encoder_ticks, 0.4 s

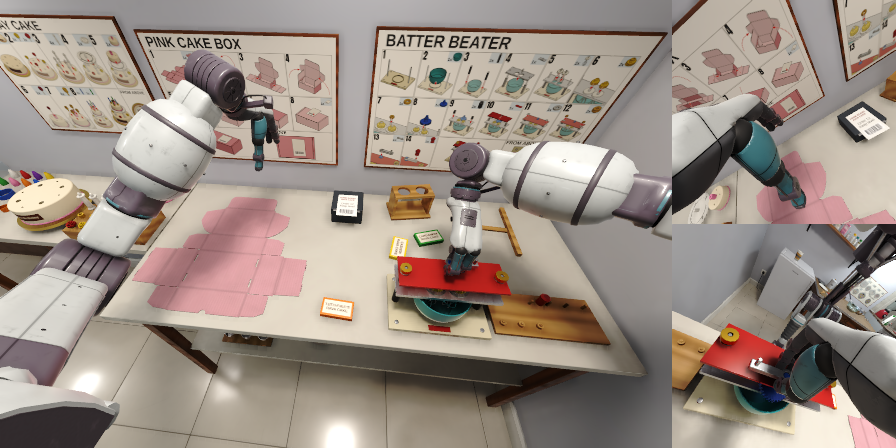R joints 86 48 -96 95 114 -99 -126, 530 -245 187, -3 2 -100, -99 13 4, 13, tips 22 39 153, 33 70 153, 9 75 153. L joints 53 39 -26 103 39 -92 28, 743 287 347, 0 0 -100, -100 0 0, 119, tips 21 13 152, 30 -130 154, 6 -130 154. Torso joints 568. Base. Camera 107 10 748, 68 8 -73, 12 -99 0
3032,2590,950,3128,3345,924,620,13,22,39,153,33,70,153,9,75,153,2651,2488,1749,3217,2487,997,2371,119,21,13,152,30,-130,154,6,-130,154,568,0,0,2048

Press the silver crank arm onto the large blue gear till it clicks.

3032,2591,954,3129,3347,921,620,0,25,68,142,31,59,149,8,61,148,2650,2488,1749,3216,2487,997,2371,119,21,13,152,30,-130,154,6,-130,154,568,0,0,2048
